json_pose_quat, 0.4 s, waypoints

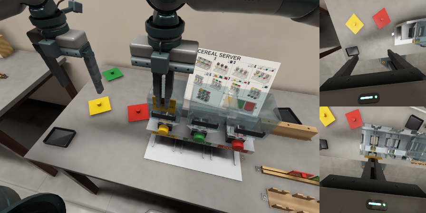R 410 83 332, -2 0 -100, 0 -100 0, 12. L 433 350 317, 0 0 -100, 1 -100 0, 114. Base. Camera 132 22 637, 64 16 -75, 24 -97 0
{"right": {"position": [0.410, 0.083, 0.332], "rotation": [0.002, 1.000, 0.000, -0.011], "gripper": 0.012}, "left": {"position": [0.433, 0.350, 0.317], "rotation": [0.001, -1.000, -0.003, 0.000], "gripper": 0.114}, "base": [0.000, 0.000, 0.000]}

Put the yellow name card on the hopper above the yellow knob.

{"right": {"position": [0.412, 0.082, 0.331], "rotation": [0.001, 1.000, 0.000, -0.009], "gripper": 0.000}, "left": {"position": [0.432, 0.350, 0.317]}}
